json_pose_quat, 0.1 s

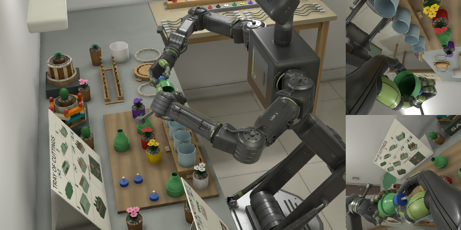R 463 -43 308, 1 100 0, 85 -1 -52, 23, tips 14 27 124, 23 64 125, 6 65 125, -10 43 56, -22 42 50. L 464 43 304, 1 -100 1, 55 2 83, 57, tips 16 -11 125, 24 -82 125, 7 -83 125, -10 -40 59, -21 -40 54. Base. Camera 707 1524 1301, -14 -80 -59, -98 20 -4
{"right": {"position": [0.463, -0.043, 0.308], "rotation": [0.614, -0.619, -0.342, -0.350], "gripper": 0.023, "thumb": [0.014, 0.027, 0.124], "index": [0.023, 0.064, 0.125], "middle": [0.006, 0.065, 0.125], "ring": [-0.010, 0.043, 0.056], "little": [-0.022, 0.042, 0.050]}, "left": {"position": [0.464, 0.043, 0.304], "rotation": [0.682, 0.672, 0.204, -0.202], "gripper": 0.057, "thumb": [0.016, -0.011, 0.125], "index": [0.024, -0.082, 0.125], "middle": [0.007, -0.083, 0.125], "ring": [-0.010, -0.040, 0.059], "little": [-0.021, -0.040, 0.054]}, "base": [0.000, 0.000, 0.000]}

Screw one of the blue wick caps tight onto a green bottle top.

{"right": {"position": [0.464, -0.042, 0.306], "rotation": [0.672, -0.676, -0.210, -0.217], "gripper": 0.008, "thumb": [0.018, 0.050, 0.117], "index": [0.022, 0.053, 0.121], "middle": [0.005, 0.055, 0.121], "little": [-0.021, 0.041, 0.051]}, "left": {"position": [0.463, 0.043, 0.306], "rotation": [0.706, 0.702, 0.065, -0.060], "gripper": 0.041, "thumb": [0.016, -0.028, 0.123], "index": [0.023, -0.075, 0.125], "middle": [0.006, -0.075, 0.124], "ring": [-0.010, -0.041, 0.058], "little": [-0.021, -0.041, 0.053]}}
